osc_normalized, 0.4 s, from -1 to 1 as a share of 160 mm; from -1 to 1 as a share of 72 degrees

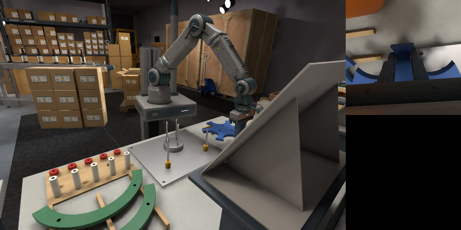R 560 221 105, 2 4 -100, 19 -98 -4, 25. Base. Camera 1098 -338 470, -86 36 -36, 38 93 2

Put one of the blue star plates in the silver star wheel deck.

[0.003, -0.003, 0.084, -0.007, 0.003, -0.007, 1.00, 0.000, 0.000, 0.000]
